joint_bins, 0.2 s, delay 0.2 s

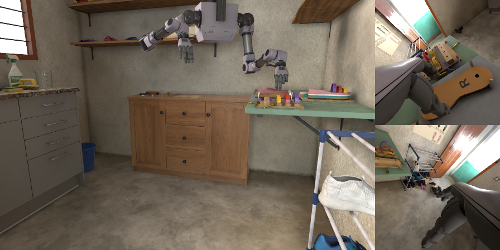R joints 0 59 127 -135 77 -148, 412 -311 1103, 0 0 -100, 100 0 0, 96, tips 15 -12 123, 26 105 124, 5 106 125, -16 106 122, -40 102 103. L joints 5 4 106 20 -76 -25, 495 241 940, 2 0 -100, -89 45 -2, 75, tips 15 -2 124, 25 -91 126, 5 -92 125, -11 -40 65, -27 -38 59. Torso joints 588. Base. Camera 1884 -654 1049, -95 22 -22, 22 97 0

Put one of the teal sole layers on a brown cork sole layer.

128 128 128 128 128 128 255 128 128 128 128 128 128 128 128 128 128 128 128 128 128 128 124 160 123 157 141 132 197 128 128 128 128 128 128 128 128 128 128 128 128 128 128 128 128 128 128 128
